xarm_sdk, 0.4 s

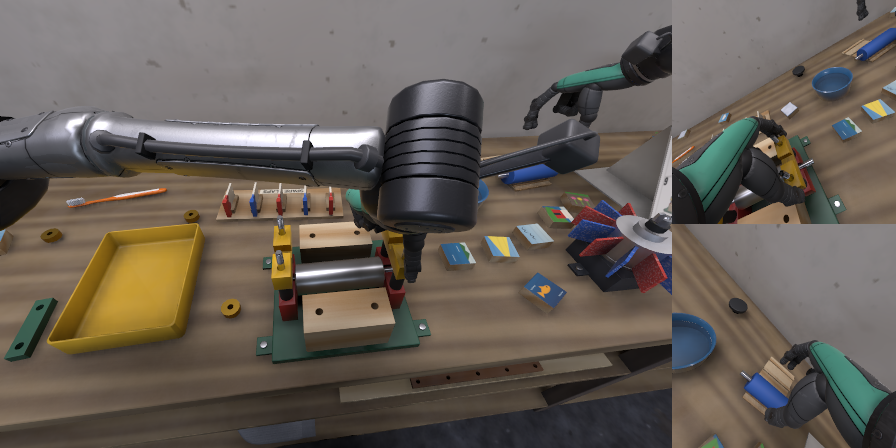R 621 -499 137, 0 1 -100, 96 28 0, 70, tips 15 5 124, 24 90 126, 6 89 125, -10 40 66, -21 39 60. L 386 -127 119, -1 -19 -98, -100 -2 1, 82, tips 14 0 125, 24 -97 125, 6 -97 126, -10 -43 56, -22 -42 51. Base. Head -7 36. Camera 163 -11 391, 69 -10 -71, -12 -99 2
right.set_servo_cartesian([620.8, -498.6, 136.7, -179.9, -0.3, 106.4])
right.set_gripper_position(616)
right.move_thumb(15.1, 4.9, 124.4)
right.move_index(23.7, 89.6, 125.7)
right.move_middle(5.9, 89.2, 125.3)
right.move_ring(-10.0, 39.9, 66.2)
right.move_little(-21.5, 39.3, 59.7)
left.set_servo_cartesian([386.1, -126.7, 118.9, 179.3, -10.8, -88.8])
left.set_gripper_position(730)
left.move_thumb(14.4, 0.5, 124.8)
left.move_index(24.4, -96.7, 125.4)
left.move_middle(6.0, -97.2, 125.5)
left.move_ring(-10.3, -43.2, 56.0)
left.move_little(-21.9, -41.7, 51.0)
base.move(0.0, 0.0, 0.0)
head.move(-7.0, 35.6)

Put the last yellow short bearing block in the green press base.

right.set_servo_cartesian([631.7, -538.8, 85.7, -179.9, 0.0, 98.4])
right.set_gripper_position(474)
right.move_thumb(15.6, 18.1, 123.9)
right.move_index(23.2, 81.9, 125.7)
right.move_middle(5.9, 80.4, 124.8)
right.move_ring(-10.1, 40.5, 65.3)
right.move_little(-20.8, 39.4, 59.2)
left.set_servo_cartesian([387.6, -121.8, 147.9, 179.2, -10.8, -89.0])
left.set_gripper_position(849)
left.move_thumb(14.4, 7.6, 124.8)
left.move_index(24.4, -102.8, 125.4)
left.move_middle(6.0, -103.1, 125.5)
left.move_ring(-10.3, -42.6, 59.6)
left.move_little(-22.0, -41.1, 54.1)
base.move(-0.1, 0.2, 0.0)
head.move(-7.1, 35.6)
